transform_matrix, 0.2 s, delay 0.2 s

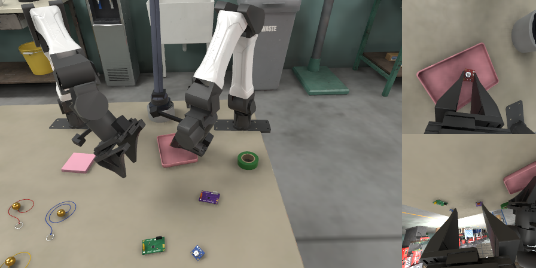R 388 -12 100, 12 56 -82, -98 21 1, 53. L 200 77 30, -33 -36 -87, -92 34 21, 21. Camera 875 205 564, -80 -5 -60, -5 100 -2
right matrix: -0.176 -0.978 0.115 0.388 -0.801 0.210 0.560 -0.012 -0.572 0.006 -0.820 0.100; gripper: 0.053
left matrix: -0.223 -0.917 -0.332 0.200 -0.868 0.342 -0.360 0.077 0.443 0.207 -0.872 0.030; gripper: 0.021

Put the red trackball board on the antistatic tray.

right matrix: -0.177 -0.977 0.118 0.388 -0.801 0.213 0.560 -0.012 -0.572 0.005 -0.820 0.100
left matrix: -0.224 -0.916 -0.332 0.200 -0.867 0.343 -0.362 0.076 0.445 0.207 -0.871 0.023; gripper: 0.011
